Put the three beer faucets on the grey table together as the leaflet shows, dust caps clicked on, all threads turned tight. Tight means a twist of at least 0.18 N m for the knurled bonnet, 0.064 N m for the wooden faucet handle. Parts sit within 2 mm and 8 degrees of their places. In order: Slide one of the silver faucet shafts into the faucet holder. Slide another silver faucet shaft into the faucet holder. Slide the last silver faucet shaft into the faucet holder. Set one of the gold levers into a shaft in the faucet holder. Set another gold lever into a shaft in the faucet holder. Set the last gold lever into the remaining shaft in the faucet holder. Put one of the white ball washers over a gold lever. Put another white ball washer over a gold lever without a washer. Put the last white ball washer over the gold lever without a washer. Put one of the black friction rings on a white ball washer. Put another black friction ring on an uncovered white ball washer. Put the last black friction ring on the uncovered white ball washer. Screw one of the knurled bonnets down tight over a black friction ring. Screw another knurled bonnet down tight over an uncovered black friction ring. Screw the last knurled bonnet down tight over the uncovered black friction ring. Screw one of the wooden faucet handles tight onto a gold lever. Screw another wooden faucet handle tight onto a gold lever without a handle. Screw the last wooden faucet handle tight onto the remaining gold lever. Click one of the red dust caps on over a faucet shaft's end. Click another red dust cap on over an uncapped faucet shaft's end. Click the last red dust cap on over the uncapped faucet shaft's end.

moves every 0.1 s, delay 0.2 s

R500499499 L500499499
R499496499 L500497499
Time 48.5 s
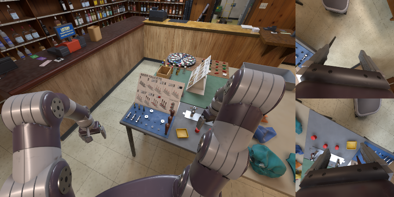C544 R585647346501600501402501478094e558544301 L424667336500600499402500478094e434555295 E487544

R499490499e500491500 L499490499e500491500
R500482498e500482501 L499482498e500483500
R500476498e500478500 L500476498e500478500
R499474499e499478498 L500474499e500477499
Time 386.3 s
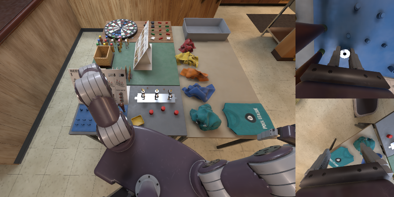C560 R639641273501600500410501543094e590538254 L435728345500600500400500493029e439601337 E525560

Re501500500 L499465499500498499500e502468493
Re499502500 L500458499499496499500e503460493
Re499502500 L501448500499495499500e507452490
L505443502498494499500e512449485
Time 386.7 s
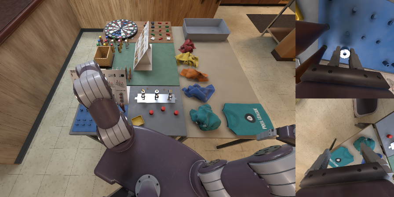C560 R639642273501600500410501543094e591538254 L435720345500600502400500492029e440593335 E525560

L516449509497492498500e524456487
L528445518496490499500
L541453526496489501500
L549474533497491502500
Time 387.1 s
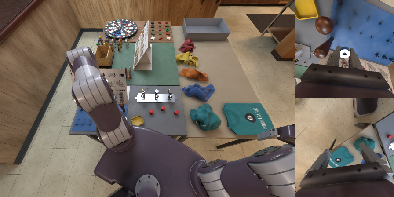C560 R639641273501600500410501543094e591538254 L438701348502600504401503486029e443575333 E525560

L551492536499493500500
L549499535500494498500
L544501531501495498500
L538501527501495498500
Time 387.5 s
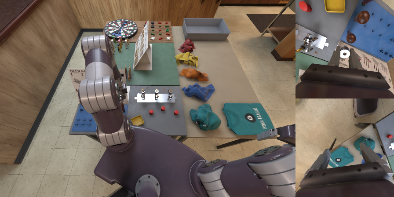C560 R639641273501600500410501543094e590538254 L456689361499600499404499472029e461567335 E525560

L532501521501496499500
L525500516501497499500
L516500511
L509500507
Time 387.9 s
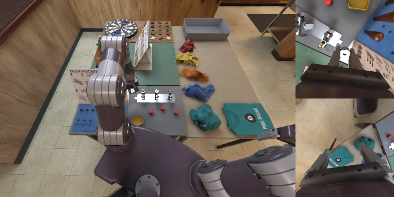C560 R639641273501600500410501543094e590538253 L473690372500600499406499465029e472571340 E525560

L504500503
hold
hold
hold
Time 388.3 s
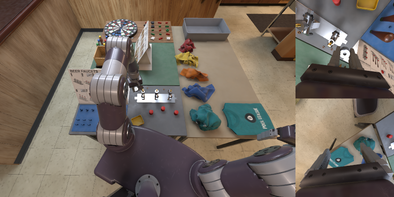C560 R639641273501600500410501543094e590538253 L478690376500600500407500464029e475572341 E525560

hold
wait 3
L508500502500499500500
L517501505
L522502507
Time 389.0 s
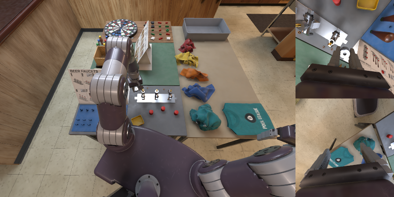C560 R639641273501600500410501543094e590538253 L478690376500600500407500464029e475572341 E525560

L524503508
L519506506
L512510503
L505510501
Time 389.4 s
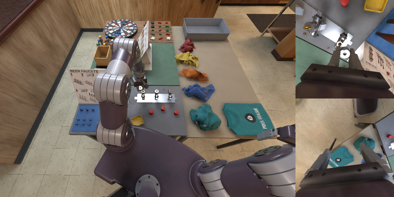C560 R639641273501600500410501543094e590538253 L487691379500600500407500463029e481575342 E525560

L501508500
L499504499500500500500
hold
hold
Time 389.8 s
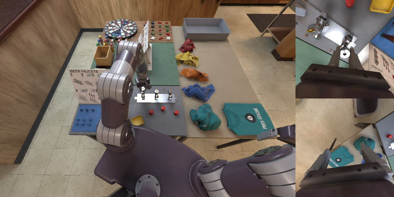C560 R639641273501600500410501543094e590538253 L491696380500600500407500463029e483579344 E525560

hold
L499500499
L499502499
L499504499
L500505500
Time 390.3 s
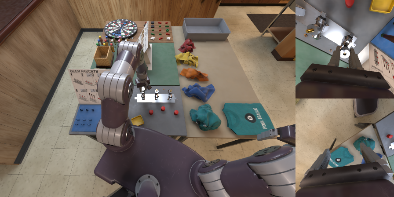C560 R639641273501600500410501543094e590538253 L491696380500600500407500463029e483579344 E525560

L500505499
L499504499
L499504499
L499505499
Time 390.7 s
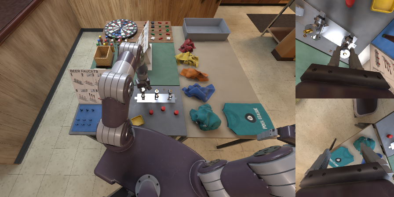C560 R639641273501600500410501543094e590538253 L491698380500600500407500463029e483581345 E525560

L499505499
L499504500
L499504500
L500505499
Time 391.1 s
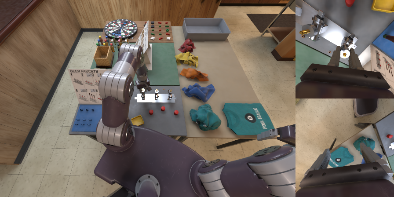C560 R639641273501600500410501543094e590538253 L491701380500600500407500463029e484583346 E525560

L500505498
hold
L500501499
hold
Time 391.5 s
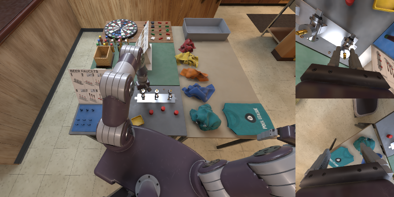C560 R639641273501600500410501543094e590538253 L491703380500600500407500463029e484585346 E525560

hold
L500501499500523500500
L500501499500545500500
L500501499500554500500
L500501499500554501500
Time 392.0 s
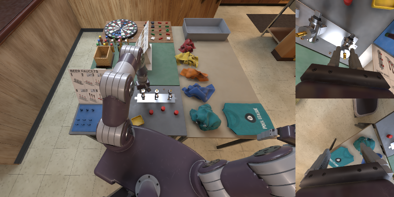C560 R639641273501600500410501543094e590538254 L491703381500600500403500476029e484585347 E525560

L500501499500554501500
L500501499500554501500
L500501499500555501500
L500501499500554500500
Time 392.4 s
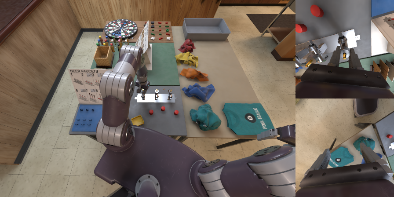C560 R639641273501600500410501543094e591538254 L491703381500600500416500554029e484585347 E525560

L500501499500554500500
L500501499500554501500
L500501499500555501500
L500501499500554500500
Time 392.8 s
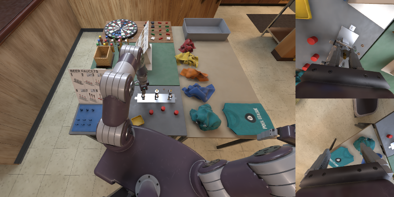C560 R639641273501600500410501543094e590538254 L491703381500600500481500598029e484585347 E525560

L500501499500554500500
L500501499500554500500
L500501499500555500500
L500501499501552501500
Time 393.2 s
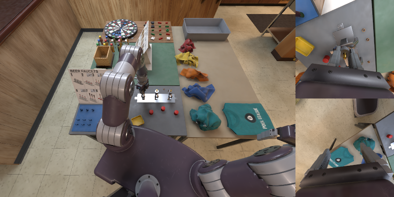C560 R639641273501600500410501543094e590538254 L491703381500600500559500581029e484585347 E525560

L500501499501544501500
L500501498500533500510
L500501498499519500509
L500501499500503500500
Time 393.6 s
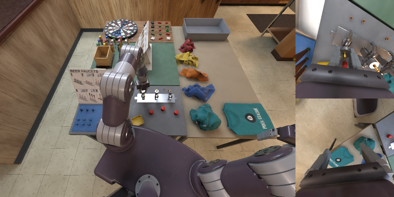C560 R639641273501600500410501543094e590538254 L491703381500600500598500518029e484585347 E525560

L500499500500478500500
L499499498500455500500
L499499498500446500500
L499499499500444499500
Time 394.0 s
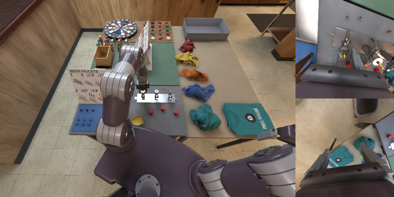C560 R639641273501600500410501543094e590538253 L491703381500600500599500516038e484585347 E525560

L499500500501444499500
L499500500500444500500
L500499499500444500500
L500499499500443500500
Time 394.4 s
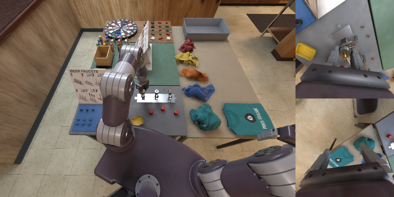C560 R639641273501600500410501543094e590538253 L491704380500600500554500584038e484585347 E525560

L499499499500445499500
L499499499500444499500
L499499499500444499500
L499500500500444499500
